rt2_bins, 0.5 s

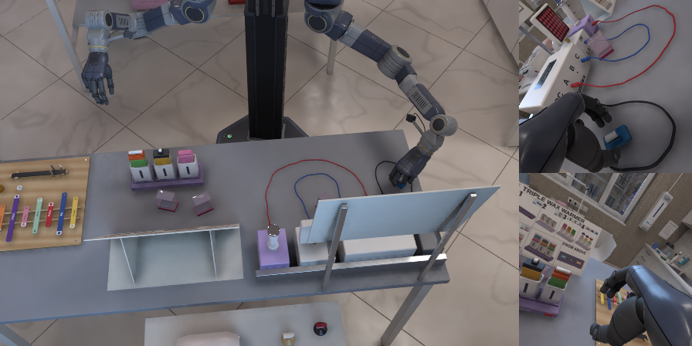R 433 -454 273, 31 13 -94, 95 -4 30, 49, tips 14 15 125, 23 79 125, 7 78 125, -10 40 66, -22 39 60. L 478 530 39, 0 0 -100, -71 70 0, 40, tips 15 -19 125, 24 -74 125, 6 -74 125, -10 -40 66, -22 -39 59. Base. Camera 1499 183 1520, -55 -8 -83, -12 99 -1

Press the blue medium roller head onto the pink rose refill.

0 128 128 128 128 128 128 125 128 128 128 128 128 128 128 128 128 128 128 128 128 128 128 128 128 112 128 128 128 192 128 122 128 128 133 128 128 134 128 128 128 128 128 128 128 128 128 128
